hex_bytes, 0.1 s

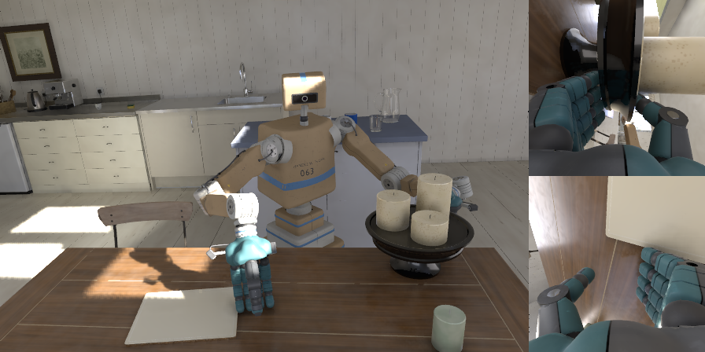R -75 683 885, 8 84 -53, -11 54 84, 84, tips 0 -56 180, 43 53 183, 14 53 183, -14 53 183, -43 53 183. L 483 619 1207, -77 7 -63, -4 -100 -6, 46, tips 0 35 178, 43 -37 184, 14 -37 184, -14 -37 184, -43 -37 184. Camera 736, -3 34 94, 100 7 0

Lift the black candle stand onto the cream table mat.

81D8037FE800800800761800800800800800800800800800800800800800800800800800800800800800CDD800800800800800800800800800800800800800800800
